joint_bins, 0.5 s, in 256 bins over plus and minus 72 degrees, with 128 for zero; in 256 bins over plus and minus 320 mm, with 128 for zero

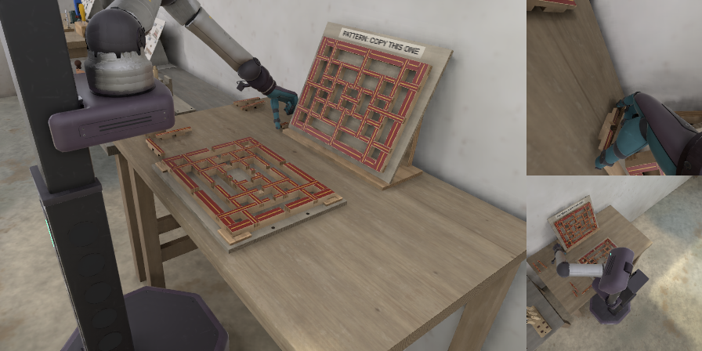R joints -51 78 -43 83 -1 3 28, 649 125 840, 9 -47 -88, 98 18 0, 72, tips 15 -12 123, 15 105 124, 7 43 75, -10 40 66, -21 39 59. Torso joints 782. Base. Camera -189 -884 1377, 51 70 -50, 82 -57 3

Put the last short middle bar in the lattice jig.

128 128 128 128 128 128 128 112 128 133 129 128 123 129 128 128 128 128 128 128 128 128 128 128 128 128 128
